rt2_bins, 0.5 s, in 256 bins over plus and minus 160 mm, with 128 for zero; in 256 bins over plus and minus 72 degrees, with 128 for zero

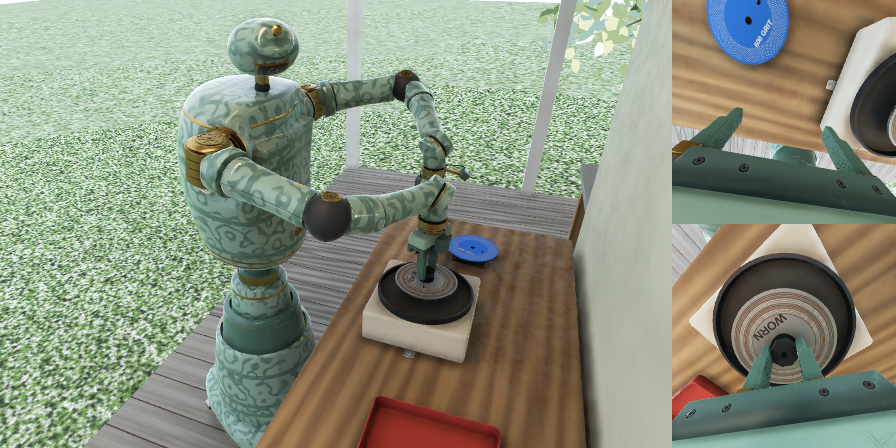R 527 -66 153, -1 0 -100, 41 91 0, 32. L 477 181 174, 0 0 -100, 0 -100 0, 110. Base. Camera 682 -1038 837, -33 80 -50, 93 37 0

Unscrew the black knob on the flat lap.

0 128 127 128 128 127 228 255 128 128 128 128 128 128 0 128 128 128
